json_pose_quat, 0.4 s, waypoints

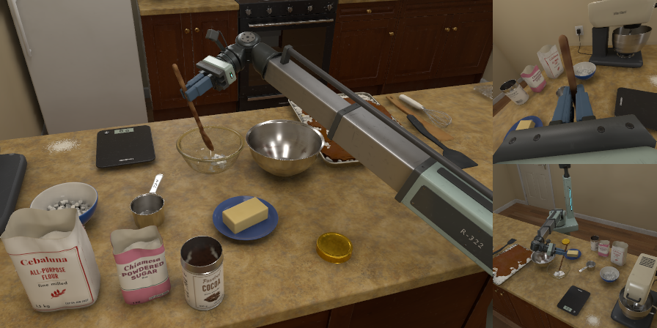R 939 -83 251, 29 90 -32, 95 -30 0, 11. Camera 356 668 682, 40 -72 -57, -87 -49 1
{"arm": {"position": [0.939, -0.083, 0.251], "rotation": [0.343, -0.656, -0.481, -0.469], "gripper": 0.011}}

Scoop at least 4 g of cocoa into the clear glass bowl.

{"arm": {"position": [0.922, -0.141, 0.255], "rotation": [0.417, -0.574, -0.423, -0.564], "gripper": 0.000}}
